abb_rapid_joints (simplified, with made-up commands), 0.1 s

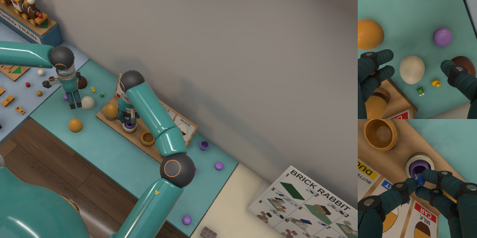R joints 142 35 -93 76 117 -86 -69, 524 38 102, -1 0 -100, -72 69 1, 0, tips 0 -8 146, 12 14 147, -12 4 145. L joints 130 87 -89 114 -72 88 109, 468 265 77, 0 0 -100, 56 83 0, 60, tips 0 39 146, 12 -38 147, -12 -38 147. Torso joints 358. Base. Camera 102 -298 1216, 42 16 -89, 58 -80 13
T_ROB_R: MoveAbsJ [141.5,35.0,-93.2,75.8,117.5,-85.8,-68.8], v10, fine, tool0;
T_ROB_R: g_MoveTo 0.0;
T_ROB_R: Set_thumb [0.0,-8.0,145.6];
T_ROB_R: Set_index [11.5,13.8,147.0];
T_ROB_R: Set_middle [-11.5,4.1,145.2];
T_ROB_L: MoveAbsJ [129.9,87.2,-88.7,113.7,-71.9,87.8,109.4], v10, fine, tool0;
T_ROB_L: g_MoveTo 59.6;
T_ROB_L: Set_thumb [0.0,39.0,145.7];
T_ROB_L: Set_index [11.5,-37.8,146.6];
T_ROB_L: Set_middle [-11.5,-37.7,146.6];
Set_torso [358.4];
Set_base [0.0,0.0,0.0];

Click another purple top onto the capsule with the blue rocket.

T_ROB_R: MoveAbsJ [141.1,33.5,-93.3,73.3,117.0,-85.8,-69.8], v100, fine, tool0;
T_ROB_R: Set_thumb [0.0,-3.0,143.4];
T_ROB_R: Set_index [11.5,6.7,144.6];
T_ROB_R: Set_middle [-11.5,4.0,144.8];
T_ROB_L: MoveAbsJ [129.3,91.1,-91.7,112.1,-73.3,86.5,103.2], v300, fine, tool0;
T_ROB_L: g_MoveTo 60.2;
T_ROB_L: Set_thumb [0.0,39.3,145.8];
T_ROB_L: Set_index [11.5,-38.4,146.6];
T_ROB_L: Set_middle [-11.5,-37.6,146.7];
Set_base [-0.1,0.0,0.0];
